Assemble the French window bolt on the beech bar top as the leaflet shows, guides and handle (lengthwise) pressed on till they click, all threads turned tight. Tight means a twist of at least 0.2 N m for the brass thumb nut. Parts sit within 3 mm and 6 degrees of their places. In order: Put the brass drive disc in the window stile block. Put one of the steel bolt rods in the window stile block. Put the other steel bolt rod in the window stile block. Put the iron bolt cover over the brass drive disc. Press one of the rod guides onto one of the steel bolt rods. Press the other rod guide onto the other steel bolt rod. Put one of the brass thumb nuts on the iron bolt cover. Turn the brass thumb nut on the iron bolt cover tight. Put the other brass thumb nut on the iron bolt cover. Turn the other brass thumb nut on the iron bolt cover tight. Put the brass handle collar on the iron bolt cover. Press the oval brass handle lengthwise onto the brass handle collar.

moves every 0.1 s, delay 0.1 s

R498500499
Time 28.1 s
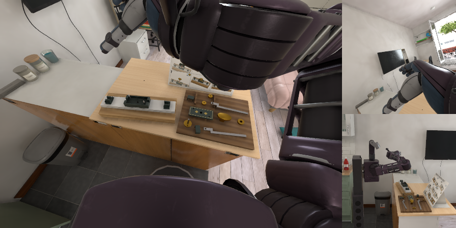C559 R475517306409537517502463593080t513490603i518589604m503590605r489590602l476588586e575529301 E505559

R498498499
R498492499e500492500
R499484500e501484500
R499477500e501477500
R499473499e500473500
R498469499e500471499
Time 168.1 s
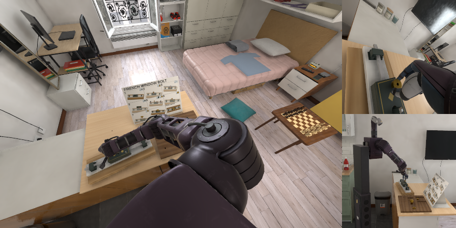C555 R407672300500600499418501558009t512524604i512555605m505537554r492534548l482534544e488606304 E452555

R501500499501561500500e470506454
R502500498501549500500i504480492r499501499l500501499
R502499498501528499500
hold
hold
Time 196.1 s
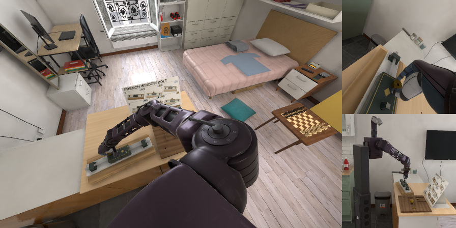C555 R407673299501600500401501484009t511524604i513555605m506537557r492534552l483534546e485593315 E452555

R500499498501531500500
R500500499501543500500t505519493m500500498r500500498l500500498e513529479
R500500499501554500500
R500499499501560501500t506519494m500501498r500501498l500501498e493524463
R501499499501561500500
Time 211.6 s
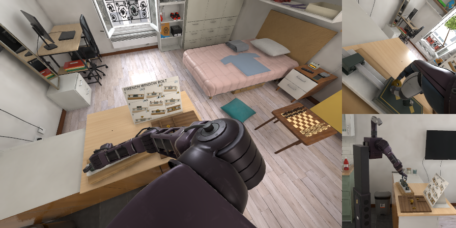C555 R407673300500600499464500593008t516526604i513556605m506538553r492536547l482535542e480607292 E452555

Rt499518494
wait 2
R501499499500500500500
hold
Rt498518493i503481493
hold
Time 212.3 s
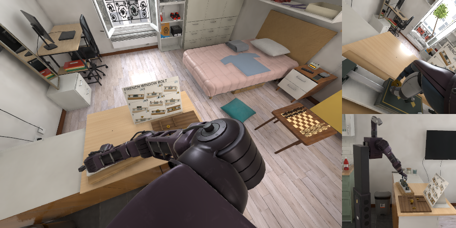C555 R407673300500600500470500595008t516526604i513556605m506537553r492536547l482535542e478606290 E452555

R502499499500496500500t498514495i502485495
R502500499500478499500t500505499i501495499e514500521
R503500499500458499500t500499500i500501500
R503500499500446499500t500497500i500503500e527493545
R503500499499442500500
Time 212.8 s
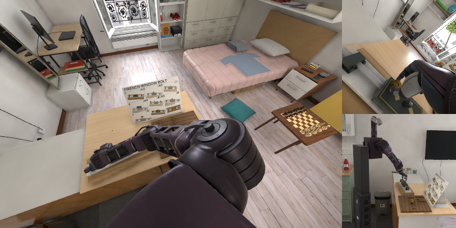C555 R407673300500600501432500574012t517523605i512558605m506537553r492536547l482535542e484606301 E452555

R502501499499442499500
R501500498499444500500e503473534
R500499497499455500500
R500499498499468500500
R500499498499475500500
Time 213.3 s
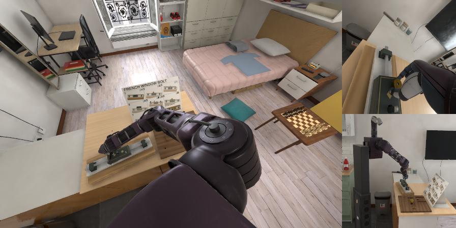C555 R407674299501600501400501503014t516522604i512559605m506537553r492536547l482536542e486595314 E452555

R500499498499477500500
R500499499499478500500t500499500e479475504
R500499501500480500500i500499500m500500501r500499501l500499501e483482501
R499499501500482500500
R500498499500483500500r500500501
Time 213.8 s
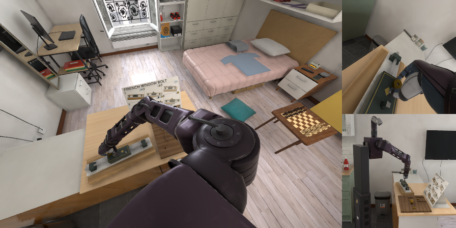C555 R407673300501600501405501468014t516521604i512559605m506537554r492535548l482535543e479587316 E452555

R501499497500482500500t499499500i500499500m500499502r500500501l500500501
R501499498500482500500m500499504r500500502e506518489
R500500498500482500500r500499502l500500501
R500500498500482500500t497504500i500496500m500500507r500499507l501498506
R500500498500483500500
